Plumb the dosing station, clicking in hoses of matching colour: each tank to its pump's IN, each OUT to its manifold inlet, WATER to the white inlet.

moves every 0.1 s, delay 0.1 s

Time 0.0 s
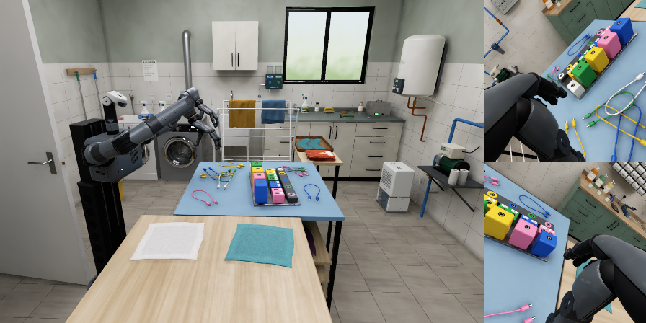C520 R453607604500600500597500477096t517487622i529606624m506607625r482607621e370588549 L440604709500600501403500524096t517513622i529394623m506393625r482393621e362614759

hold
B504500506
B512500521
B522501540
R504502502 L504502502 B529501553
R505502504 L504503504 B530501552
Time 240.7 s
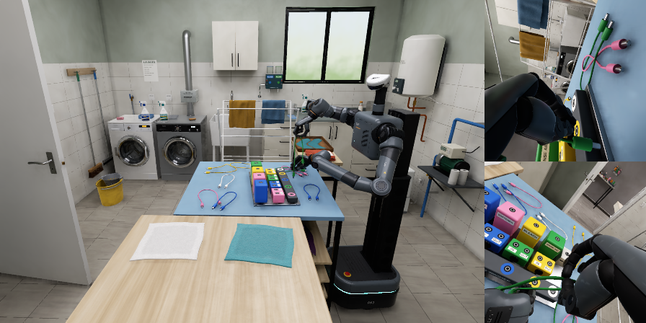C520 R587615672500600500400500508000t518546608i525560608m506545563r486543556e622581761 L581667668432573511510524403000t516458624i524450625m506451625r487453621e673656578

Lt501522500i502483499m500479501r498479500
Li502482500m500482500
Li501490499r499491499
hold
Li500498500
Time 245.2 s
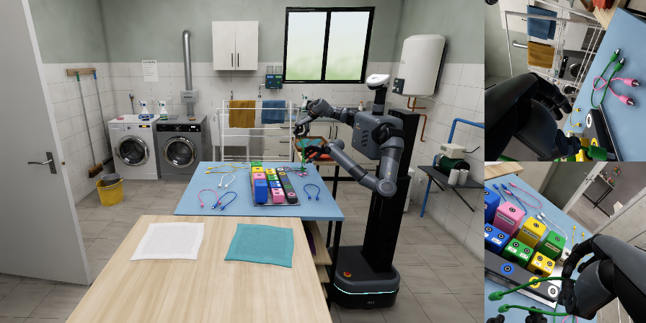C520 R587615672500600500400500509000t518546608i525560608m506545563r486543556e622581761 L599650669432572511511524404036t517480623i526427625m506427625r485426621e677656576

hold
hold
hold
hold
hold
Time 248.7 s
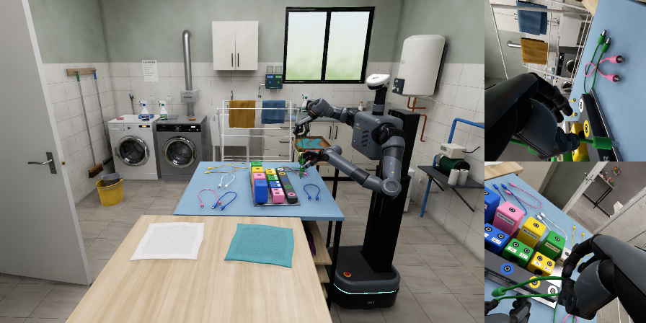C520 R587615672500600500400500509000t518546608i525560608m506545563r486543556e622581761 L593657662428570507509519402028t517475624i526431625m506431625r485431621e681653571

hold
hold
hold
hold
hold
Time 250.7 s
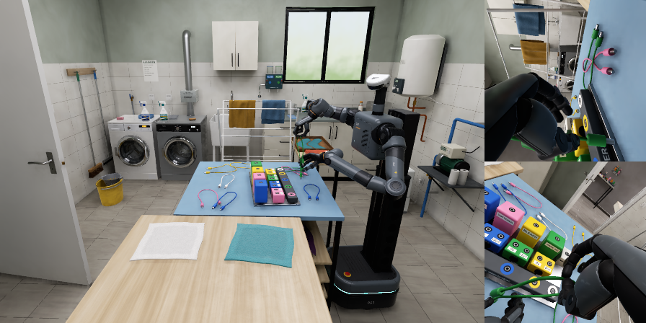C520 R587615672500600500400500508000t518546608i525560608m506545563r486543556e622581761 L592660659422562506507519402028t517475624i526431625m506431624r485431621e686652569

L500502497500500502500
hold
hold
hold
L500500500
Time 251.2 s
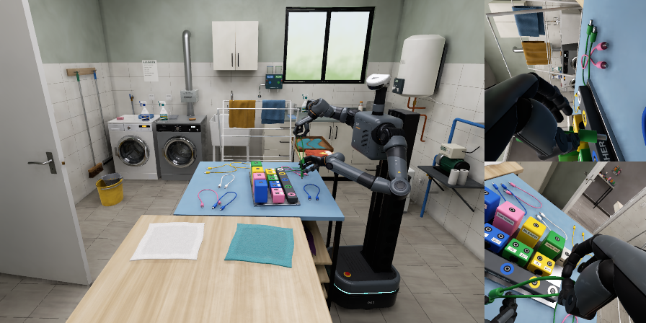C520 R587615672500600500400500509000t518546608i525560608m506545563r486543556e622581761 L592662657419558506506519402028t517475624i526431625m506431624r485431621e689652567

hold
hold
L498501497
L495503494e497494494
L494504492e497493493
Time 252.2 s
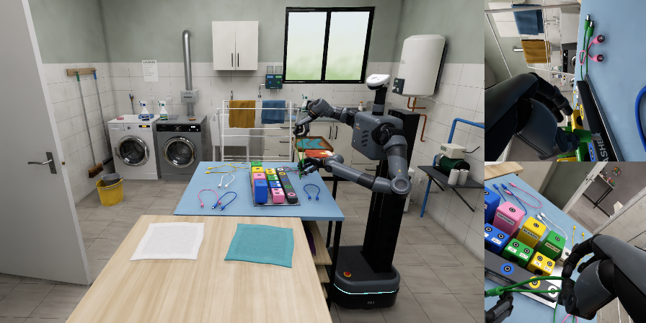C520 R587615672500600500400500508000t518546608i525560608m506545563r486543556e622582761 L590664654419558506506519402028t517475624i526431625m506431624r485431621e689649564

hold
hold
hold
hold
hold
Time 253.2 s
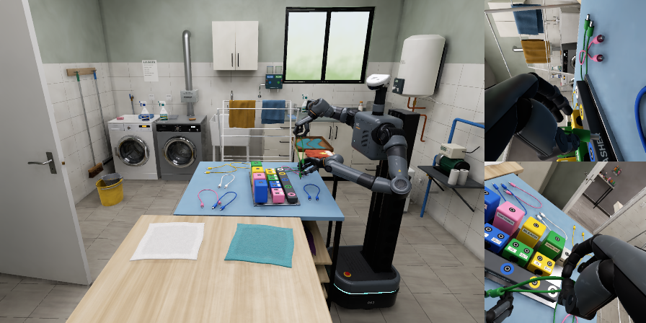C520 R587615672500600500400500508000t518546608i525560608m506545563r486543556e622582761 L590664654419558506506519402030t517477624i526430625m506430624r485430621e689649564

L501500500
L506499500
L514497501
L519496502
L520495502e514499498
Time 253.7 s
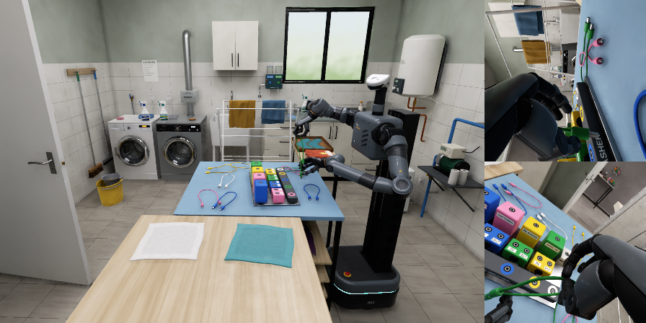C520 R587615672500600500400500509000t518546608i525560608m506545563r486543556e622582761 L593663654419558506506519402036t517479624i526427625m506427624r485427621e691649564

L519495502e514497497
L518495501e514498498
L516492501e512499499
L515488501e509499499
L513486501e506499499
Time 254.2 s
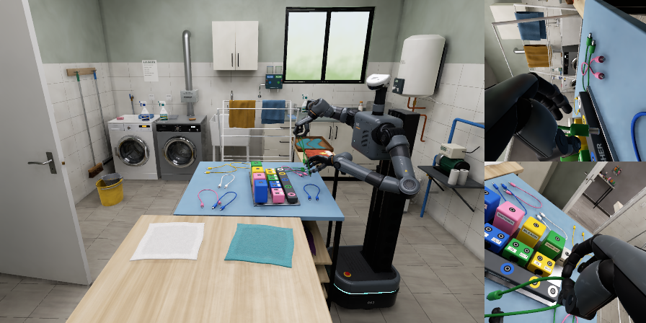C520 R587615672500600500400500508000t518546608i525560608m506545563r486543556e622582761 L602661655419558506506519402036t517479624i526427625m506427624r485427621e699649563

L512485501e505499499
L512485501
L512485501
L509489501
hold
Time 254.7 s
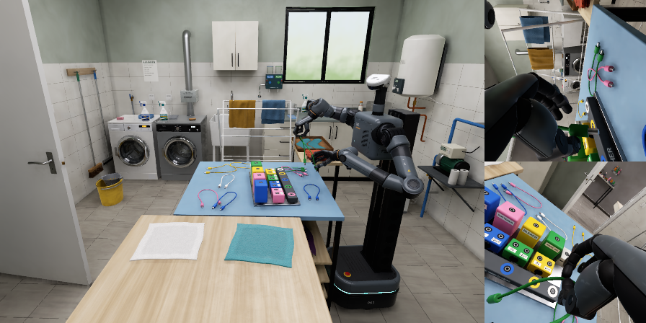C520 R587615672500600500400500509000t518546608i525560608m506545563r486543556e622582761 L609652655419558506507519402036t517479624i526427625m506427624r485427621e702648563

hold
hold
hold
hold
hold
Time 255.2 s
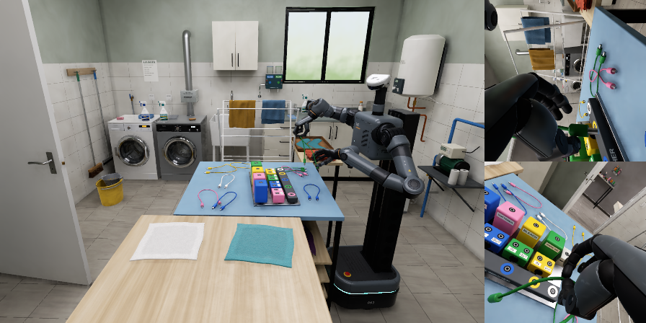C520 R587615672500600500400500509000t518546608i525560608m506545563r486543556e622582761 L610651655419558506507519402036t517479624i526427625m506427624r485427621e702648563

hold
hold
hold
L500496500500500499500
L500491500500500498500
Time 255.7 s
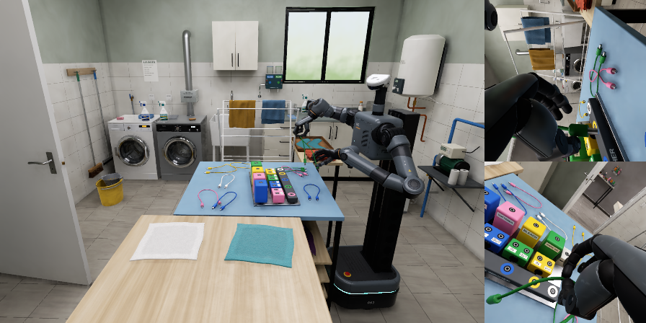C520 R587615672500600500400500509000t518546608i525560608m506545563r486543556e622582761 L610651655419558506507519402036t517479624i526427625m506427624r485427621e702648563

L498484499501500496500e497518518
L498478497502500494500e498535538
L498474497502501493500e484522524
L499471497502501493500e468503504
L498470496502500492500e463496499
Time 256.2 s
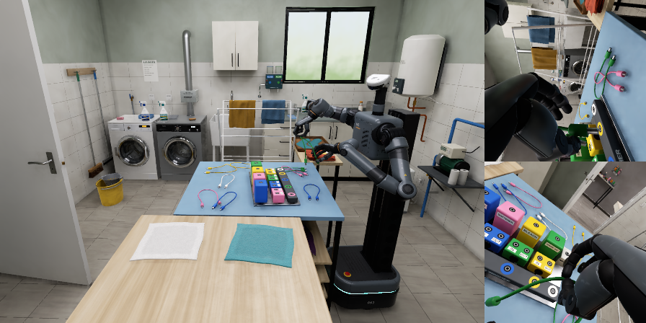C520 R587615672500600500400500509000t518546608i525560608m506545563r486543556e622582761 L610642654424565508507521402036t517479624i526427625m506427624r485427621e698657573

L498471496503500492500e462495501
L498472498503500493500e463493501
L498474498502500493500e466492502
L499479498501500495500e474492502
L500486499501500497500e483494501
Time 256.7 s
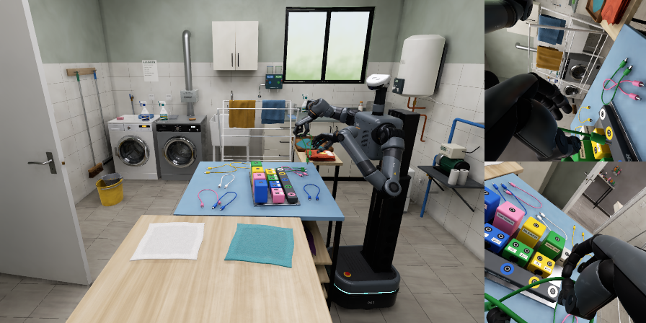C520 R587615672500600500400500509000t518546608i525560608m506545563r486543556e622581761 L609627653434574511511523403036t517479624i526427625m506427624r485427621e678654573

hold
L500498499
L500500500500500500500
hold
hold
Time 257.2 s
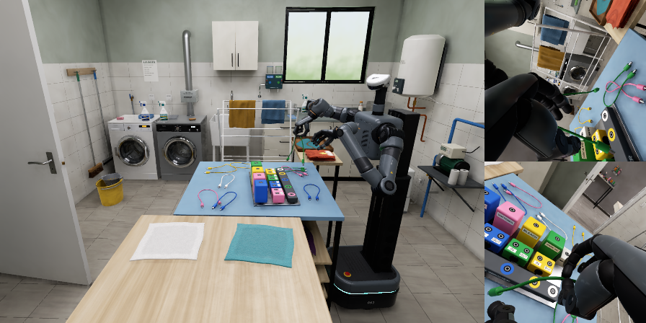C520 R587615672500600500400500509000t518546608i525560608m506545563r486543556e622581761 L609623652436576511511524404036t517479624i526427625m506427624r485427621e673652573

hold
hold
hold
hold
hold
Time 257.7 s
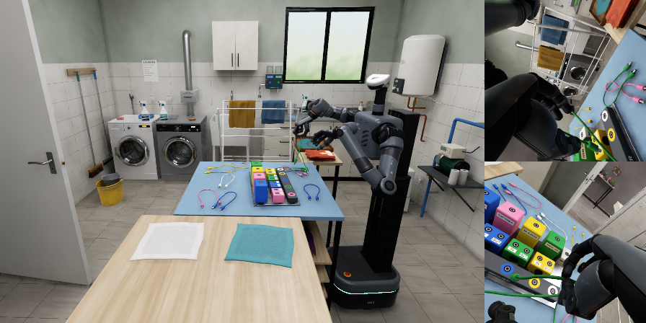C520 R587615672500600500400500508000t518546608i525560608m506545563r486543556e622581761 L609623652436576512511524404036t517479624i526427625m506427624r485427621e674652573

hold
hold
hold
hold
hold
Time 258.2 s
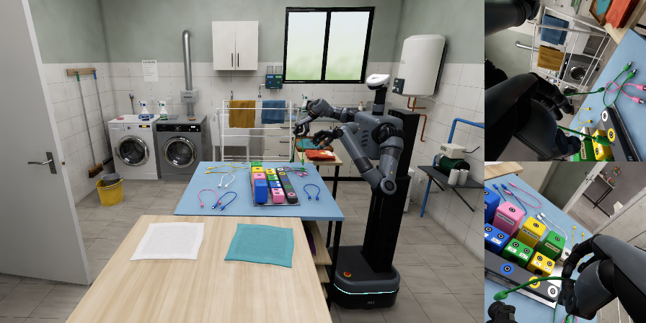C520 R587615672500600500400500508000t518546608i525560608m506545563r486543556e622581761 L609623652436576512511524404036t517479624i526427625m506427624r485427621e674652573

hold
hold
hold
hold
hold
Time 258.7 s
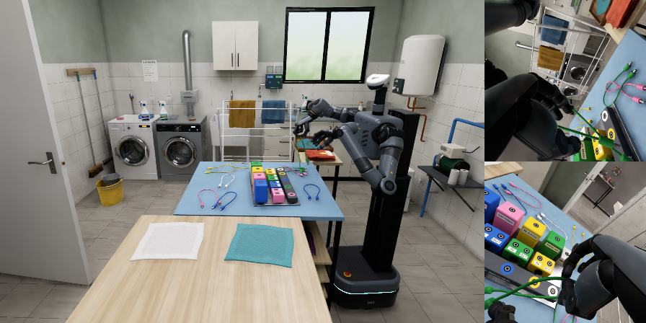C520 R587615672500600500400500509000t518546608i525560608m506545563r486543556e622581761 L609623652436576512511524404036t517479624i526427625m506427624r485427621e674652573

hold
hold
hold
hold
hold
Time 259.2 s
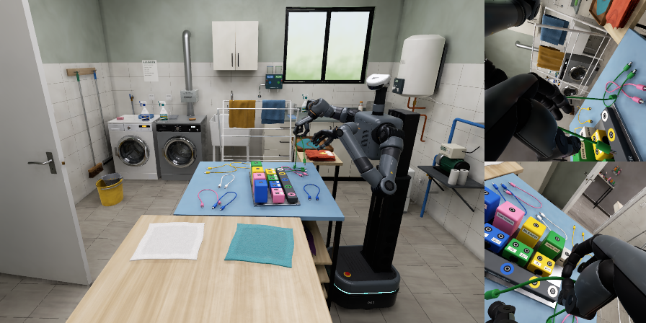C520 R587615672500600500400500509000t518546608i525560608m506545563r486543556e622581761 L609623652436576511511524404036t517479624i526427625m506427624r485427621e674652573

hold
hold
hold
hold
hold
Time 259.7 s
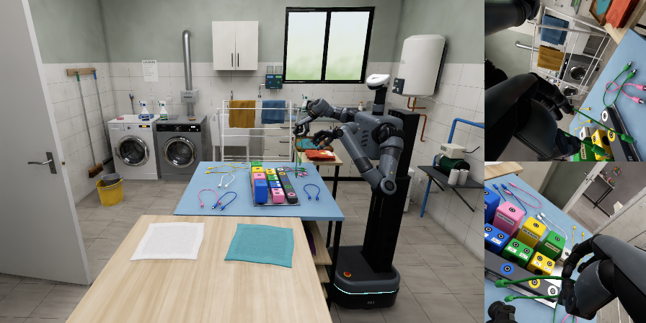C520 R587615672500600500400500509000t518546608i525560608m506545563r486543556e622581761 L609623652436576511511524404036t517479624i526427625m506427624r485427621e674652573

hold
hold
hold
hold
hold
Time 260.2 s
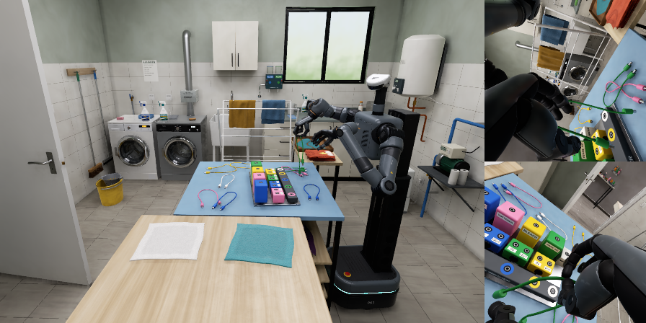C520 R587615672500600500400500509000t518546608i525560608m506545563r486543556e622581761 L609623652436576511511524404036t517479624i526427625m506427624r485427621e674652573

hold
hold
hold
hold
hold
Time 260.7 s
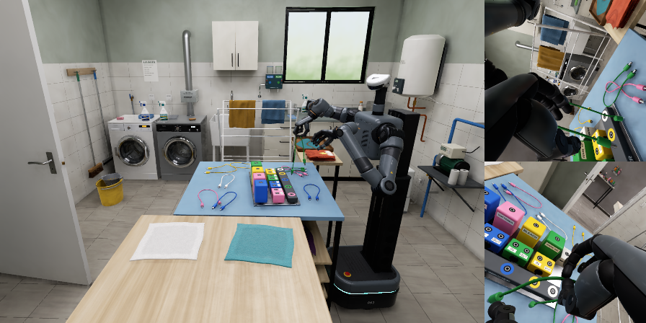C520 R587615672500600500400500509000t518546608i525560608m506545563r486543556e622581761 L609623652436576511511524404036t517479624i526427625m506427624r485427621e674652573

hold
hold
hold
hold
hold
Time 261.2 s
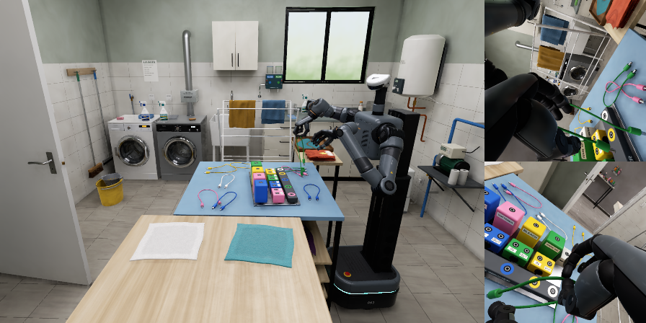C520 R587615672500600500400500509000t518546608i525560608m506545563r486543556e622581761 L609623652436576511511524404036t517479624i526427625m506427624r485427621e674652573

hold
hold
hold
hold
hold
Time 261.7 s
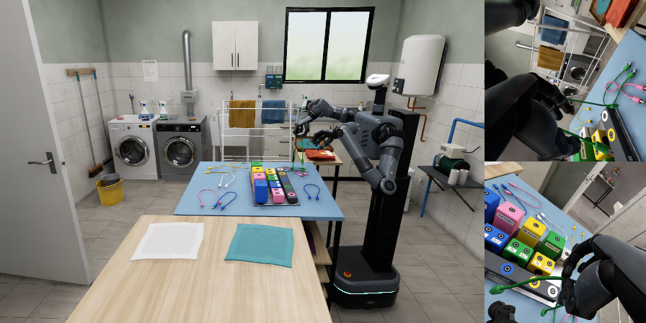C520 R587615672500600500400500509000t518546608i525560608m506545563r486543556e622581761 L609623652436576511511524404036t517479624i526427625m506427624r485427621e674652573

hold
hold
hold
hold
hold
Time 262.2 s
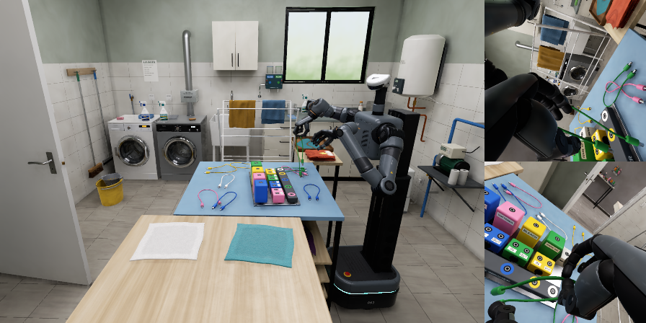C520 R587615672500600500400500509000t518546608i525560608m506545563r486543556e622581761 L609623652436576511511524404036t517479624i526427625m506427624r485427621e674652573

hold
hold
hold
hold
hold
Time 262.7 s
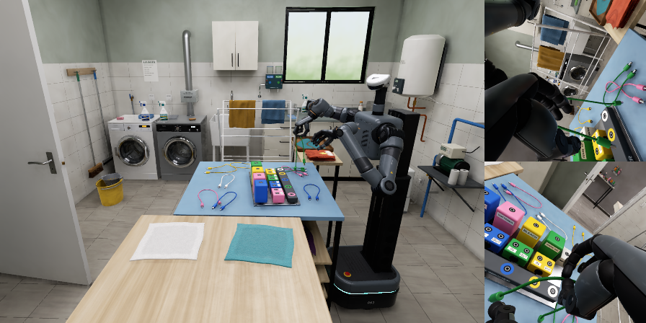C520 R587615672500600500400500509000t518546608i525560608m506545563r486543556e622581761 L609623652436576511511524404036t517479624i526427625m506427624r485427621e674652573

hold
hold
hold
hold
hold
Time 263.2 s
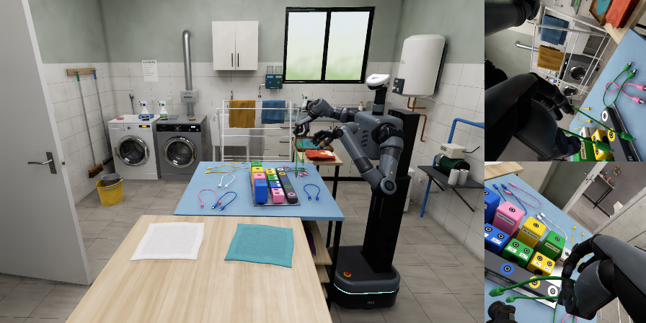C520 R587615672500600500400500509000t518546608i525560608m506545563r486543556e622581761 L609623652436576511511524404036t517479624i526427625m506427624r485427621e674652573

hold
hold
hold
hold
hold
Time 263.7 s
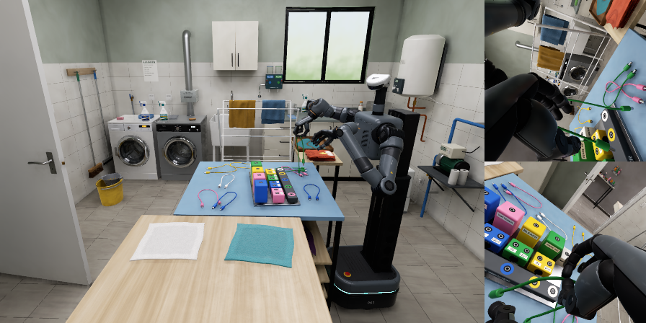C520 R587615672500600500400500509000t518546608i525560608m506545563r486543556e622581761 L609623652436576511511524404036t517479624i526427625m506427624r485427621e674652573

hold
hold
hold
hold
hold
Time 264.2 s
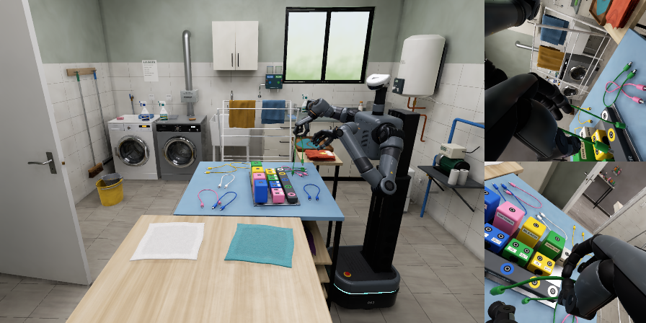C520 R587615672500600500400500509000t518546608i525560608m506545563r486543556e622581761 L609623652436576511511524404036t517479624i526427625m506427624r485427621e674652573

hold
hold
hold
hold
hold
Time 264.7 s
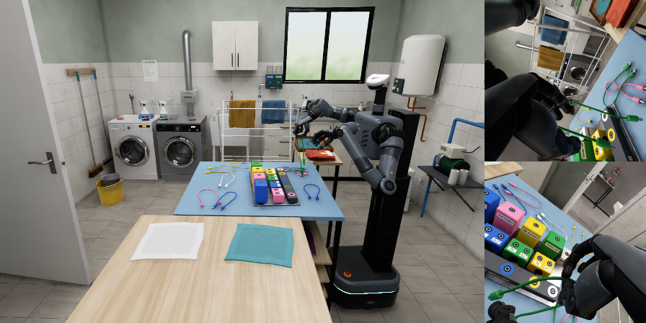C520 R587615672500600500400500509000t518546608i525560608m506545563r486543556e622581761 L609623652436576511511524404036t517479624i526427625m506427624r485427621e674652573

hold
hold
hold
hold
hold
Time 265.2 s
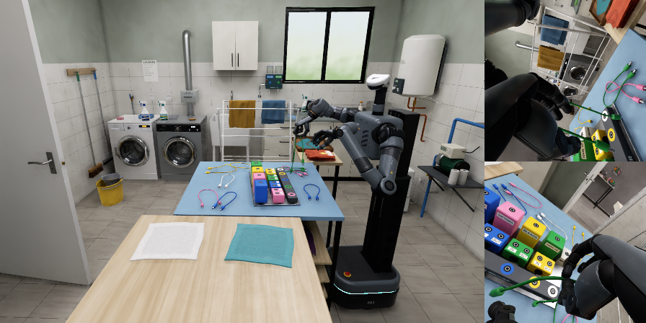C520 R587615672500600500400500509000t518546608i525560608m506545563r486543556e622581761 L609623652436576511511524404036t517479624i526427625m506427624r485427621e674652573

hold
hold
hold
hold
hold
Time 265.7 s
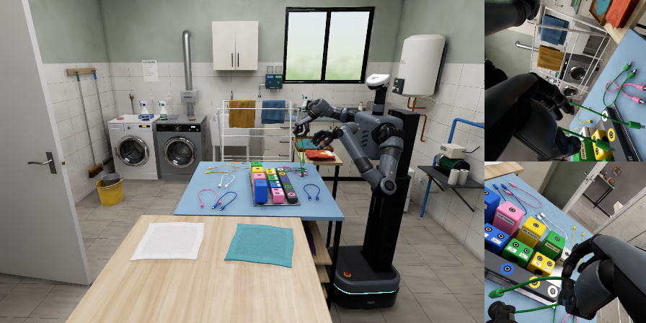C520 R587615672500600500400500509000t518546608i525560608m506545563r486543556e622581761 L609623652436576511511524404036t517479624i526427625m506427624r485427621e674652573

hold
hold
hold
hold
hold
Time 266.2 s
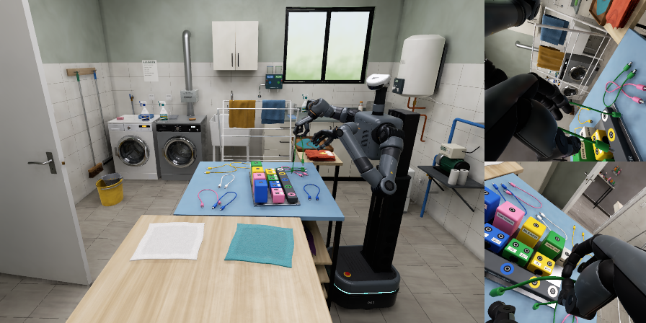C520 R587615672500600500400500509000t518546608i525560608m506545563r486543556e622581761 L609623652436576511511524404036t517479624i526427625m506427624r485427621e674652573

hold
hold
hold
hold
hold
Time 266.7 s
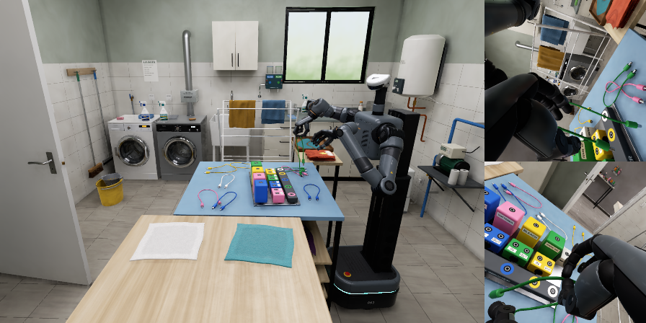C520 R587615672500600500400500509000t518546608i525560608m506545563r486543556e622581761 L609623652436576511511524404036t517479624i526427625m506427624r485427621e674652573

hold
hold
hold
hold
hold
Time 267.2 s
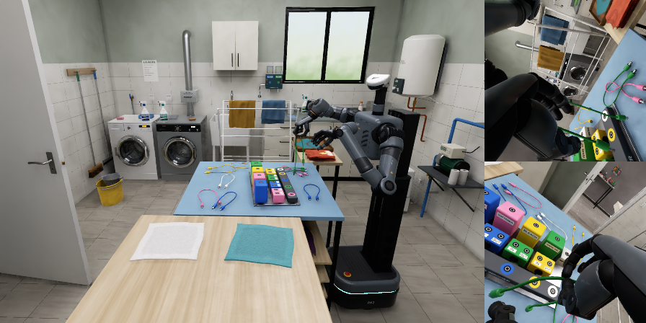C520 R587615672500600500400500509000t518546608i525560608m506545563r486543556e622581761 L609623652436576511511524404036t517479624i526427625m506427624r485427621e674652573

hold
hold
hold
hold
hold
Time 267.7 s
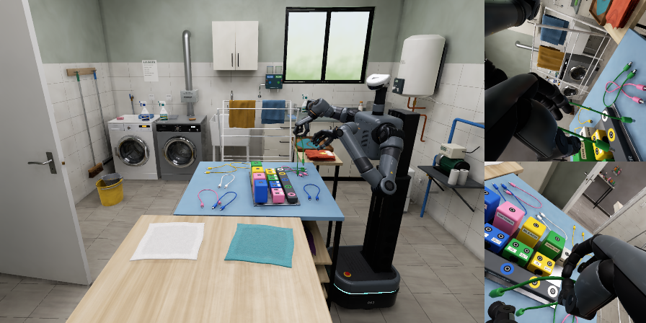C520 R587615672500600500400500509000t518546608i525560608m506545563r486543556e622581761 L609623652436576511511524404036t517479624i526427625m506427624r485427621e674652573

hold
hold
hold
hold
hold
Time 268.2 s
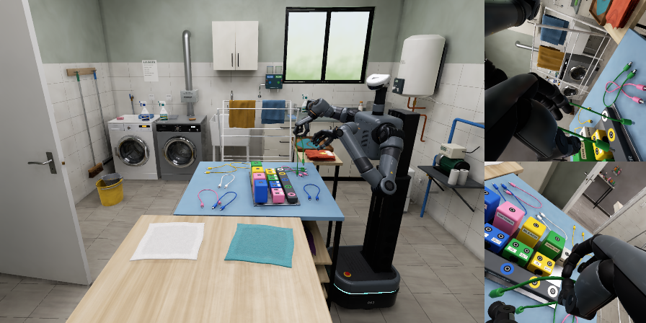C520 R587615672500600500400500509000t518546608i525560608m506545563r486543556e622581761 L609623652436576511511524404036t517479624i526427625m506427624r485427621e674652573

hold
hold
hold
hold
hold
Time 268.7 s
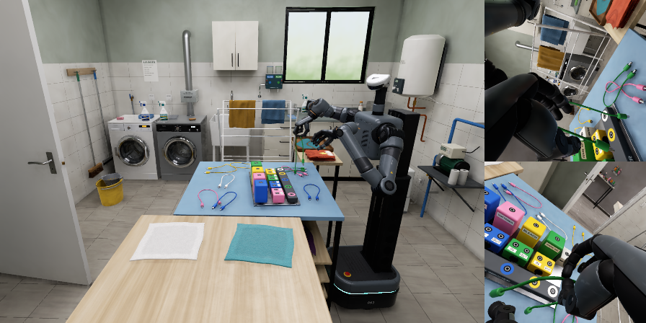C520 R587615672500600500400500509000t518546608i525560608m506545563r486543556e622581761 L609623652436576511511524404036t517479624i526427625m506427624r485427621e674652573

hold
hold
hold
hold
hold
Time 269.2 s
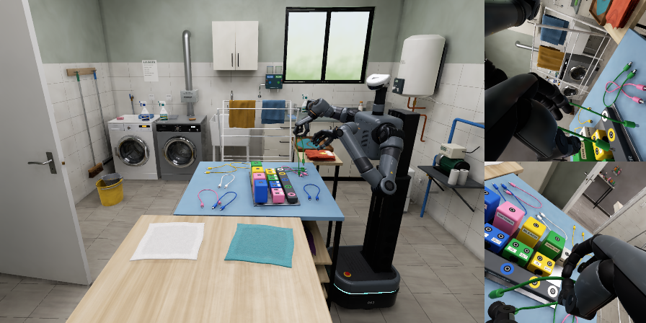C520 R587615672500600500400500509000t518546608i525560608m506545563r486543556e622581761 L609623652436576511511524404036t517479624i526427625m506427624r485427621e674652573

hold
hold
hold
hold
hold
